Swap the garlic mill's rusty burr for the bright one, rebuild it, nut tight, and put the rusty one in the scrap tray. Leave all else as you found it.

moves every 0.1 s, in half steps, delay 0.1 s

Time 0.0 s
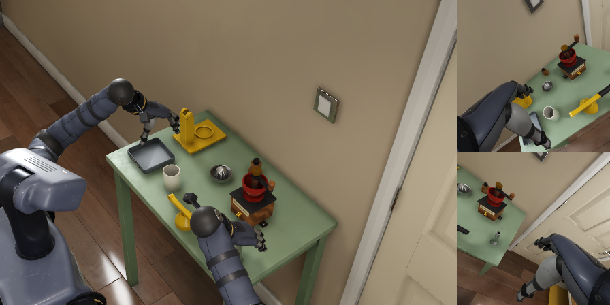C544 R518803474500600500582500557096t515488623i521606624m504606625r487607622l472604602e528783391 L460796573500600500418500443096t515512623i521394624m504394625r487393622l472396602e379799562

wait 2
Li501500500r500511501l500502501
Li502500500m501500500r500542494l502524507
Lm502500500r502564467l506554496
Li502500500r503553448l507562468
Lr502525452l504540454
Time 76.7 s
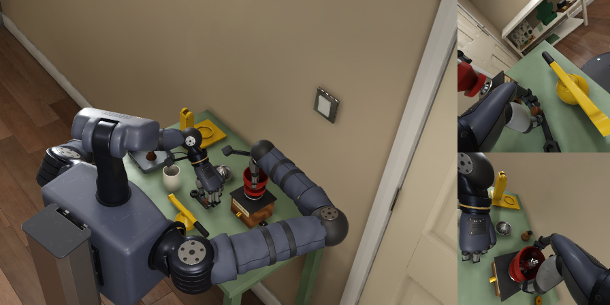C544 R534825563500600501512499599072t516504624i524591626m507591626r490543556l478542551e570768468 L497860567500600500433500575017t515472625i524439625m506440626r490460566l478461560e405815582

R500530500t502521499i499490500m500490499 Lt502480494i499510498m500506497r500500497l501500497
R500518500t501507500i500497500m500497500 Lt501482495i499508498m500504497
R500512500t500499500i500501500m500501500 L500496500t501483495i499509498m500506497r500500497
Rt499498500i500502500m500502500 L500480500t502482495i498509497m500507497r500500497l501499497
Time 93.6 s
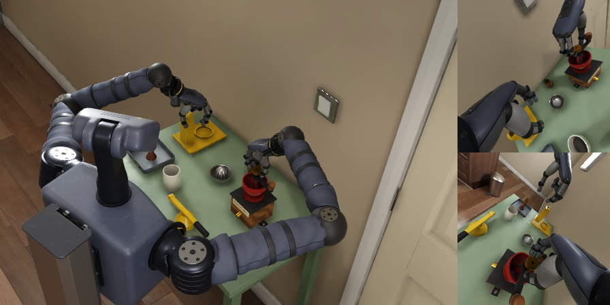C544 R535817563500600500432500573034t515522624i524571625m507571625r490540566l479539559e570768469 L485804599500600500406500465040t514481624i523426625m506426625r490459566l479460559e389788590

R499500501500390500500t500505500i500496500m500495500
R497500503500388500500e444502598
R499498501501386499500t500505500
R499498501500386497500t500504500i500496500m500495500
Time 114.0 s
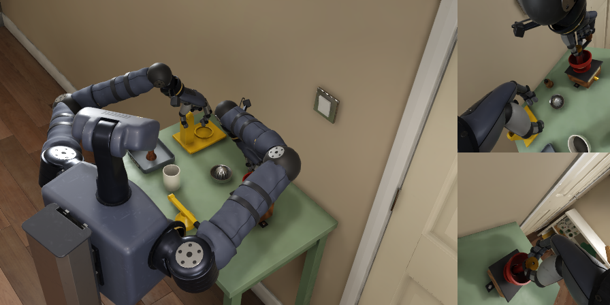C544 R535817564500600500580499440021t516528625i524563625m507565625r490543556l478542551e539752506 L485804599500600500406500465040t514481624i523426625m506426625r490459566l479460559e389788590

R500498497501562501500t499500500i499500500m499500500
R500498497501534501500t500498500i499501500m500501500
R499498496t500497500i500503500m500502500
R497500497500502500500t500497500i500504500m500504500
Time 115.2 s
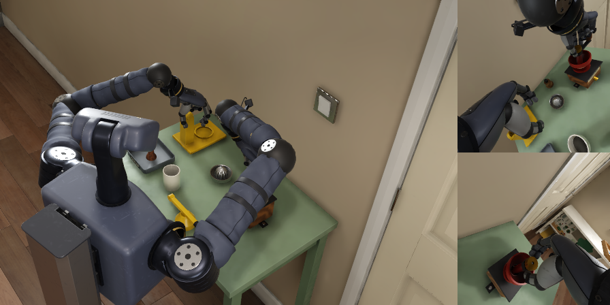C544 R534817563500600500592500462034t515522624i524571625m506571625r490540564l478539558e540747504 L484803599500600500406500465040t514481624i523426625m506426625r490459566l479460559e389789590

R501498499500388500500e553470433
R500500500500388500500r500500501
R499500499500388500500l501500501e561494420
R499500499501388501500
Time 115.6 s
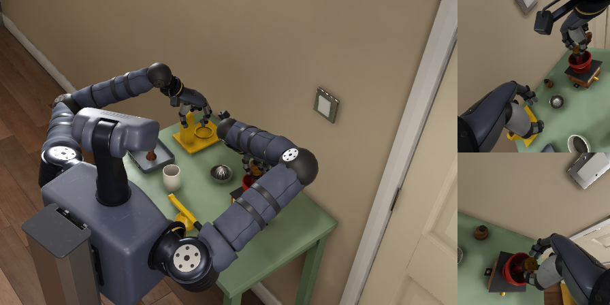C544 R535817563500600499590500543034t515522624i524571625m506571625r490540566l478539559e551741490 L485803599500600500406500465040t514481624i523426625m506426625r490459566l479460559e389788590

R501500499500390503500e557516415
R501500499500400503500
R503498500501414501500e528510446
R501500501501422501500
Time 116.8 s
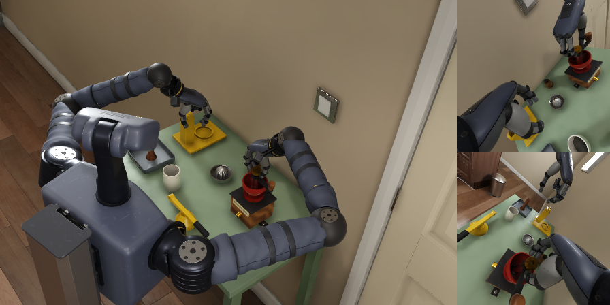C544 R535817563500600500425500566034t515522624i524571625m506571625r490540566l479539560e569773472 L485803599500600500406500465040t514481624i523426625m506426625r490459566l479460559e389788590

R499498501500394500500t500507500i500495500m500493500
R497498503500390500500t500510500m500490500
R499500501499388499500i500495500m500496500
R499500501500386497500t499498500i500495500m500501500
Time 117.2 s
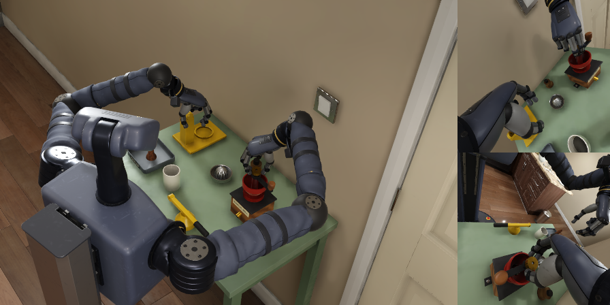C544 R535817563499600500400499502024t516527624i524567625m506565625r490540566l479539560e562776486 L485803599500600500406500465040t514481624i523426625m506426625r490459566l479460559e389788590

R499500501500402497500i500495500e427480583
R497498500499432499500t500512497i499495499m500493498r500500499l500500499
R500498500499486496500t502527492i498491497m499487496r500500497l500500497
R503500500499548496500t504537485i498486494m499483493
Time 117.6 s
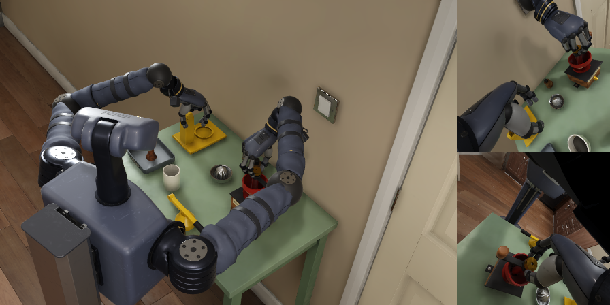C544 R534817563499600500416499445023t516526624i524564626m506564624r490540566l479539559e548774503 L484804599500600500406500465040t514481624i523426625m506426625r490459566l479460559e389788590

R503500497500588497500t504535486m499487494r500500497e568510427
R503498497500602500500t504531488m500488495r500500497l501501498
R500498497500604500500t505533486i497484494m500486494l501501498e569502404
R500498497500604500500m500485494r500500497l501501498
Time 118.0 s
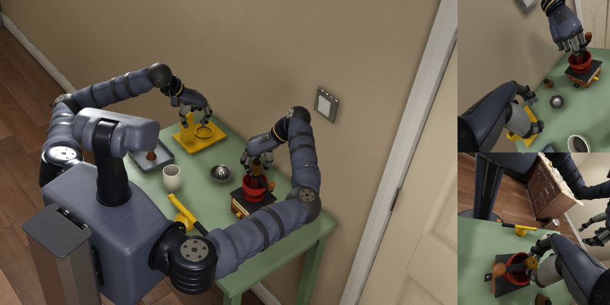C544 R535817563500600500400500504019t514529624i524564625m506563624r490540562l479540556e558776491 L485803599500600500406500465040t514481624i523426625m506426625r490459566l479460559e389788590

R500498497501604499500t506533486r500500497l500500498
R500498497501604499500l500500498
R499498499501600501500r500501497l500500498e527466430
R499498499501592501500
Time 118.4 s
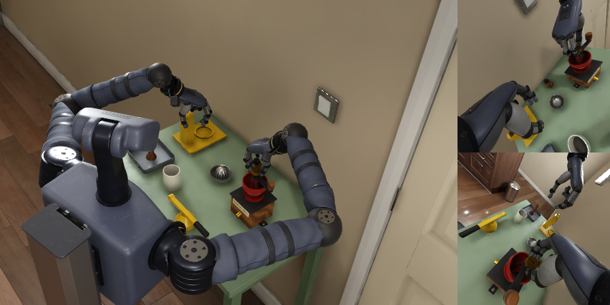C544 R535817563501600499430501572019t514529624i523565625m506563625r490540559l479540553e569774473 L485803599500600500406500465040t514481624i523426625m506426625r490459566l479460559e389788590

R499498499501586499500t507532487l500501498
R499498499501582499500
R499498499500580500500r499501499e499484501
R499500499500584500500e497518517
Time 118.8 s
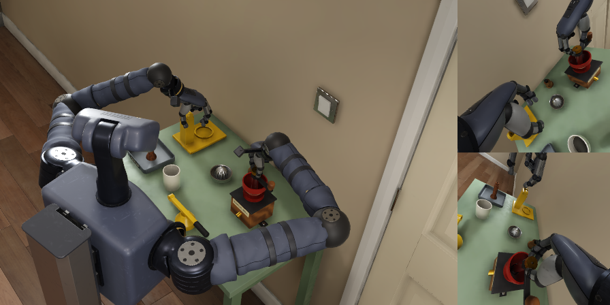C544 R535817563500600499493501600019t516529624i523565625m506563625r490541557l478541551e571765466 L485803599500600500406500465040t514481624i523426625m506426625r490459566l479460559e389789590

R497500500501592499500
R497498500501600499500t504531487m500486494r500502499
R497498500501604499500
R499498501500592497500
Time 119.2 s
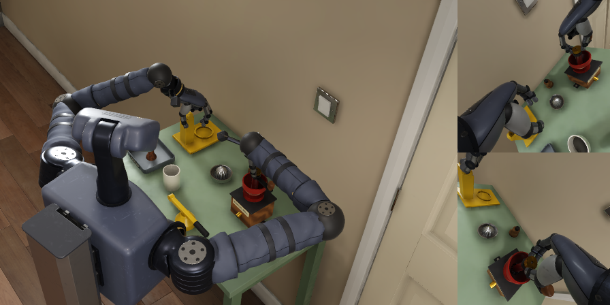C544 R535817563499600500552501586020t516529624i523565625m506563624r490542556l478541551e569767473 L485803599500600500406500465040t514481624i523426625m506426625r490459566l479460559e389788590

R499498501500566497500e469486557
R499498501501540499500e478478535
R499498501500518500500
hold
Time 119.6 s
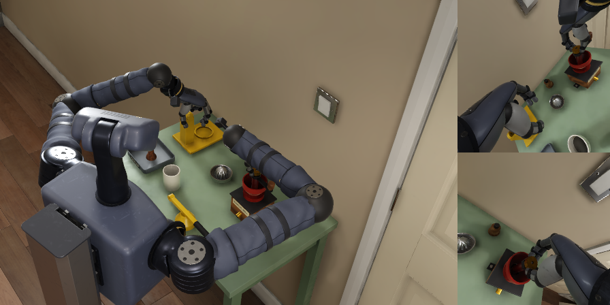C544 R535817563500600500583500556020t515529624i523565625m507563625r490543556l478541551e563765483 L485803599500600500406500465040t514481624i523426625m506426625r490459566l479460559e389788590

hold
R500498500500522500500t506530488i498484495
R500498500501540499500
R499498501501530499500
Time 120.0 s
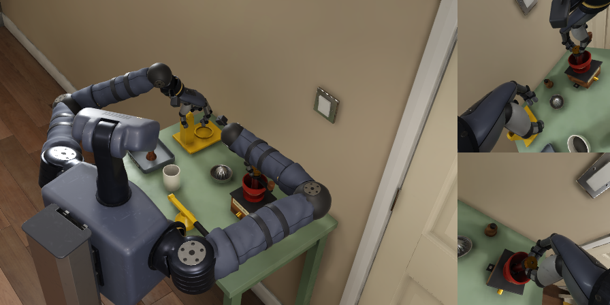C544 R535817563500600500588500547020t514529624i524565625m507563625r490543556l478541551e562764485 L485803599500600500406500465040t514481624i523426625m506426625r490459566l479460559e389788590

R500498500500512500500
Rt509529489i498486496
R500498500t510528490i498487496m498486494
R500498500500506500500t510527490
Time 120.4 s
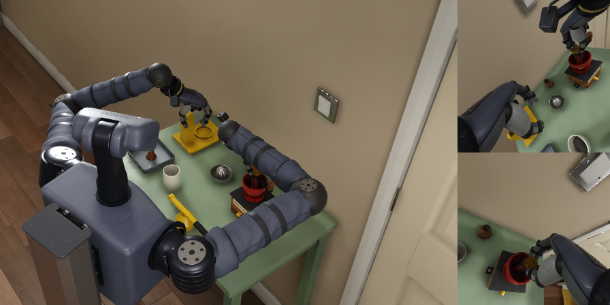C544 R535817563500600500592500539020t513529624i524564625m507564625r490543556l478541551e560764488 L485803599500600500406500465040t514481624i523426625m506426625r490459566l479460559e389788590

R500498500500530500500t510526491i498488496m499487495e484492521
R500500500500558500500t510525491m500488495e464476543
R500500500499572499500m500489495e451456550
R500498500499570499500t510524491i497489496e449454545
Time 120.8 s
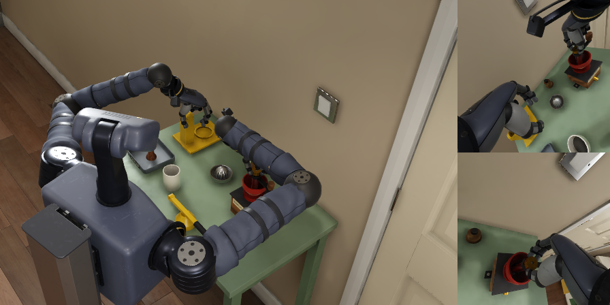C544 R535817563500600500599500512019t513529624i525564625m506563625r490543556l478541551e556762493 L485803599500600500406500465040t514481624i523426625m506426625r490459566l479460559e389788590

R500498500500546500500
Rt513524492m500488495e487488510
R501498499t516526491i497488496m500486494
R501498499500502500500t517528490
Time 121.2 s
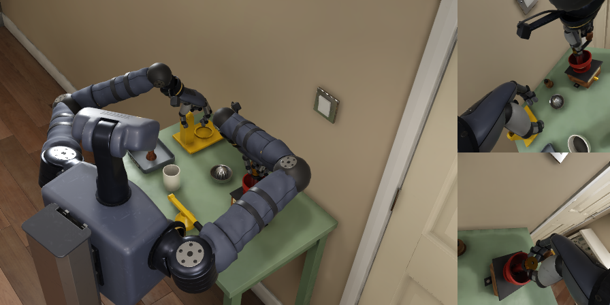C544 R535817563500600500599500486019t510529624i524563625m506564625r490543556l478541551e549756499 L485803599500600500406500465040t514481624i523426625m506426625r490459566l479460559e389788590

R500498500500504500500t513522493i498491497m499489495
R500498500500508500500t504508499i499497499m499496499
R500498500500514500500t500499500i500501500m500501500e490492507
R500498500500516500500t500498500i500502500m500502500e486488511
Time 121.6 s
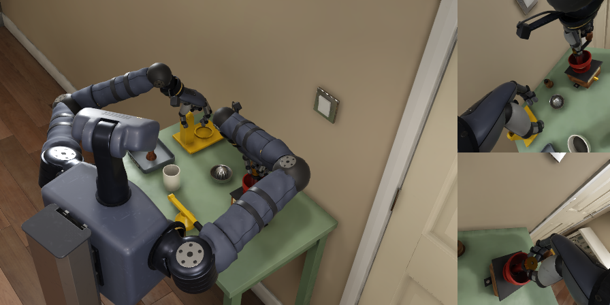C544 R535817563500600500599500483021t509528624i525563625m506564625r490543556l478541551e549756499 L485803599500600500406500465040t514481624i523426625m506426625r490459566l479460559e389788590

R500498500500516500500t501497500i500504500m500504500e487488510
R500500500500512500500t501496500i500504500m500504500
R500498500500510500500t504488500i500512500m500511500r500498504l500500503
R500478500t504482500i499519500m500519500r500499503l500499503e489478503
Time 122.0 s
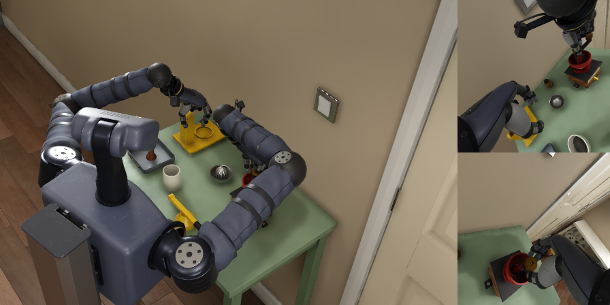C544 R535817563500600500596500473029t509524624i525568625m506569625r490543556l478541551e547754500 L485803599500600500406500465040t514481624i523426625m506426625r490459566l479460559e389788590

R500454497500498500500t504481500i499520500m500519500r500498507l501498506e489452491
R500440489500480500500m500513500r500500504e504444472
R502440473500460500500t502494500r500500504l500500503
R508450445499442501500r500500502l500500502
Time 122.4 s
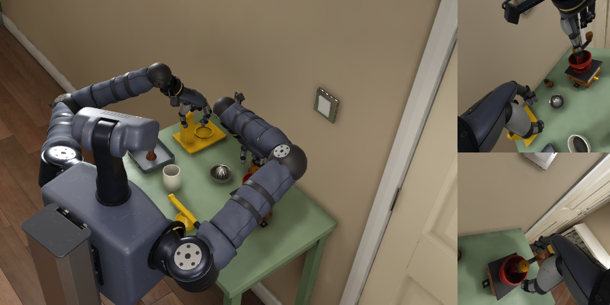C544 R535806561500600500599500486070t514504624i524589625m506589625r490541563l479539557e548743495 L484803599500600500406500465040t514481624i523426625m506426625r490459566l479460559e389788590

R513462418499432501500r500500502l500500502
R512474411500434500500
R508480418500444500500r500499501e552488390
R504486441500458500500r500499501e533496416
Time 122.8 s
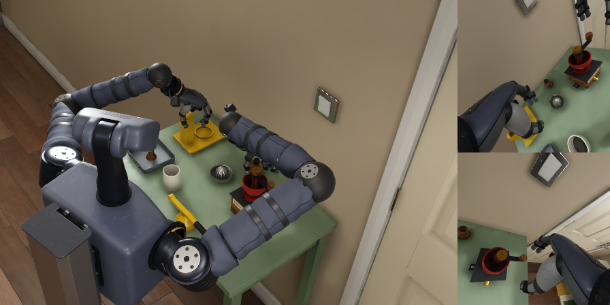C544 R537800546500600500596500528071t515504624i524589625m506589625r490541565l478539559e559740477 L485803599500600500406500465040t514481624i523426625m506426625r490459566l479460559e389788590

R502492462500472500500e521502441
R500496483499486501500r500500501
R502498496r500500501
hold
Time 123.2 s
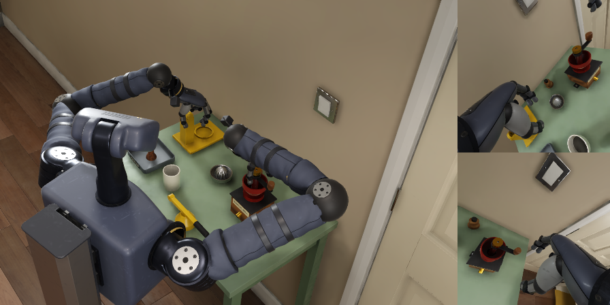C544 R538798538500600500589500545071t515504624i524589625m506589625r490541566l478539559e564739463 L485803599500600500406500465040t514481624i523426625m506426625r490459566l479460559e389788590

hold
hold
hold
hold
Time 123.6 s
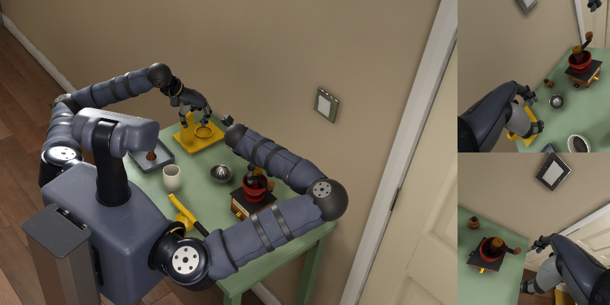C544 R538798538500600500590500545071t515504624i524589625m506589625r490540566l478539559e564739463 L485803599500600500406500465040t514481624i523426625m506426625r490459566l479460559e389788590

hold
hold
hold
hold
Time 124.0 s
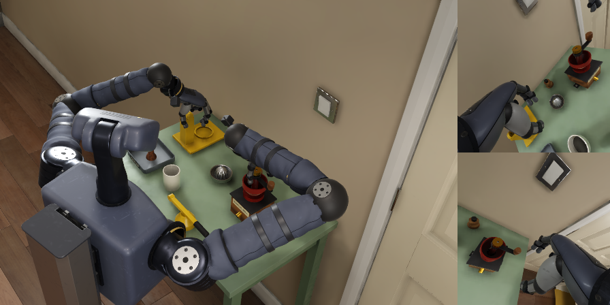C544 R538798538500600500590500544071t515504624i524589625m506589625r490540566l478539559e564739463 L485803599500600500406500465040t514481624i523426625m506426625r490459566l479460559e389788590

done
